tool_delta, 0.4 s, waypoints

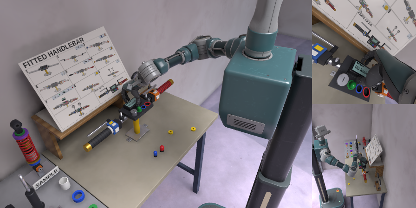R -136 726 939, 0 100 3, -78 -2 63, 48, tips 15 15 124, 25 78 126, 7 78 125, -10 42 56, -22 41 51. Base. Camera 924, -2 62 78, 100 3 0

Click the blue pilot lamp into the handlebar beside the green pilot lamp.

R499501469500500499506t500499500i499503500m500503500r500498507l500498506 B500500500
